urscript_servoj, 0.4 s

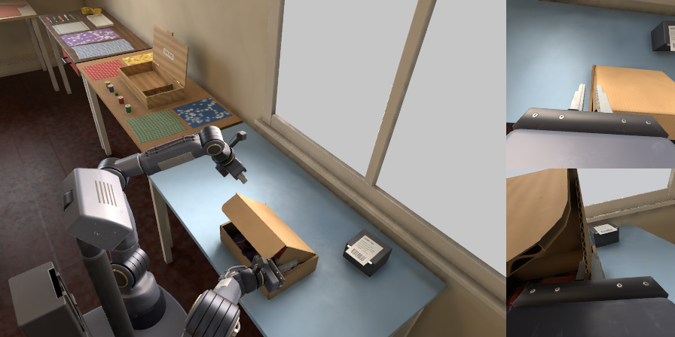R joints -35 13 -6 135 -137 58 145, 492 -129 108, 99 -7 -14, -9 -99 -10, 3. L joints -49 10 -24 72 -25 79 21, 487 161 259, 49 0 -87, 0 -100 0, 20. Torso joints 265. Base. Camera -51 -619 1070, 47 62 -63, 81 -58 3
servoj([-0.6185, 0.2228, -0.1113, 2.3532, -2.3862, 1.0120, 2.5311]) # right
rq_move(249) # right
servoj([-0.8542, 0.1789, -0.4139, 1.2562, -0.4417, 1.3860, 0.3737]) # left
rq_move(209) # left
set_torso([0.265])
set_base([0.000, 0.000, 0.0000])

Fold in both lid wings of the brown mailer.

servoj([-0.6163, 0.2233, -0.1118, 2.3523, -2.3881, 1.0089, 2.5380]) # right
rq_move(245) # right
servoj([-0.8552, 0.1959, -0.4105, 1.2382, -0.4369, 1.3938, 0.3780]) # left
set_base([0.000, 0.000, 0.0001])
